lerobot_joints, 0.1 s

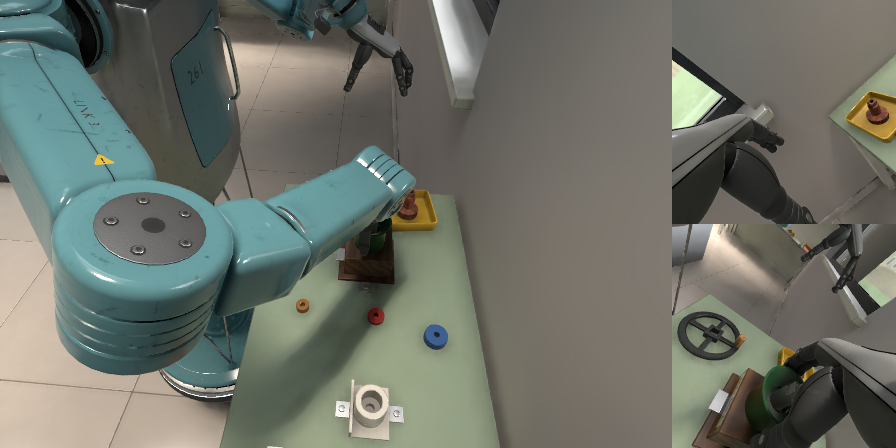R joints 87 52 -106 109 94 -36 -28, 424 -144 892, 0 0 -100, 22 98 0, 77, tips 15 0 124, 24 92 125, 7 92 125. L joints 43 36 -42 136 27 -108 57, 422 164 985, 0 0 -100, -100 0 0, 96, tips 15 12 123, 21 -106 124, 4 -106 125. Torso joints 327. Base. Camera 386 -591 1387, -3 67 -74, 100 7 2
{"right_j1.pos": 87.2, "right_j2.pos": 52.3, "right_j3.pos": -105.7, "right_j4.pos": 109.5, "right_j5.pos": 94.0, "right_j6.pos": -35.9, "right_j7.pos": -28.0, "right_grip.pos": 81, "right_thumb_x.pos": 14.8, "right_thumb_y.pos": -0.5, "right_thumb_z.pos": 124.1, "right_index_x.pos": 23.8, "right_index_y.pos": 91.9, "right_index_z.pos": 125.4, "right_middle_x.pos": 6.9, "right_middle_y.pos": 91.8, "right_middle_z.pos": 125.4, "left_j1.pos": 42.9, "left_j2.pos": 35.6, "left_j3.pos": -41.9, "left_j4.pos": 136.4, "left_j5.pos": 26.8, "left_j6.pos": -108.5, "left_j7.pos": 57.1, "left_grip.pos": 100, "left_thumb_x.pos": 15.2, "left_thumb_y.pos": 12.0, "left_thumb_z.pos": 123.1, "left_index_x.pos": 21.2, "left_index_y.pos": -105.7, "left_index_z.pos": 124.2, "left_middle_x.pos": 4.1, "left_middle_y.pos": -106.2, "left_middle_z.pos": 125.3, "t1.pos": 327.4, "forward.pos": 0.0, "left.pos": 0.0, "turn_left.pos": 0.0}

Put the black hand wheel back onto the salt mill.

{"right_j1.pos": 87.2, "right_j2.pos": 52.3, "right_j3.pos": -105.7, "right_j4.pos": 109.5, "right_j5.pos": 94.0, "right_j6.pos": -35.9, "right_j7.pos": -28.0, "right_grip.pos": 86, "right_thumb_x.pos": 15.2, "right_thumb_y.pos": -2.7, "right_thumb_z.pos": 123.9, "right_index_x.pos": 23.7, "right_index_y.pos": 95.5, "right_index_z.pos": 125.2, "right_middle_x.pos": 6.7, "right_middle_y.pos": 94.9, "right_middle_z.pos": 125.3, "left_j1.pos": 42.9, "left_j2.pos": 35.6, "left_j3.pos": -41.9, "left_j4.pos": 136.4, "left_j5.pos": 26.8, "left_j6.pos": -108.5, "left_j7.pos": 57.1, "left_grip.pos": 100, "left_thumb_x.pos": 15.2, "left_thumb_y.pos": 12.0, "left_thumb_z.pos": 123.1, "left_index_x.pos": 21.2, "left_index_y.pos": -105.7, "left_index_z.pos": 124.2, "left_middle_x.pos": 4.1, "left_middle_y.pos": -106.2, "left_middle_z.pos": 125.3, "t1.pos": 327.4, "forward.pos": 0.0, "left.pos": 0.0, "turn_left.pos": 0.0}
